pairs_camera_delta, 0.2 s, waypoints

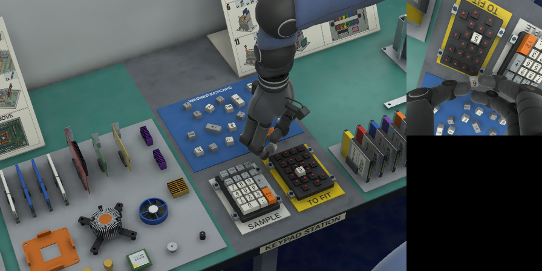R 142 19 1460, 3 69 72, -70 53 -48, 4, tips 0 -17 159, 15 15 161, -15 5 159. Camera 1964, -3 -70 -72

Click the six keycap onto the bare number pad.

position x=+47 y=+20 z=-20 rotation rx=+0.1 ry=+12.3 rz=+12.4 grip=-4 thumb thumb_x=+0 thumb_y=+3 thumb_z=-2 index index_x=+0 index_y=-5 index_z=-2 middle middle_x=+0 middle_y=+0 middle_z=+0
